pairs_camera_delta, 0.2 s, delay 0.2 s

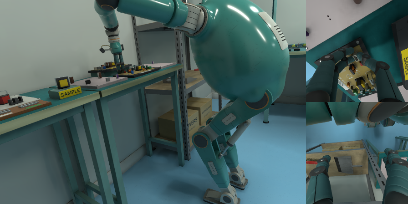R 356 -520 1245, 12 95 30, -61 31 -73, 126, tips 0 -75 146, 12 74 147, -12 74 147. L -182 -172 1022, 12 94 33, -40 -26 88, 4, tips 0 8 145, 12 -15 146, -12 -11 147. Base. Camera 949, -12 -95 -29

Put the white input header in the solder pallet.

R: position x=+0 y=+0 z=+0 | L: position x=-1 y=-7 z=-3 rotation rx=+0.2 ry=+1.9 rz=+0.5 grip=+7 thumb thumb_x=+0 thumb_y=+4 thumb_z=+0 index index_x=+0 index_y=-4 index_z=+0 middle middle_x=+0 middle_y=-4 middle_z=+0 | base forward=+0 left=+0 turn_left=+0.0
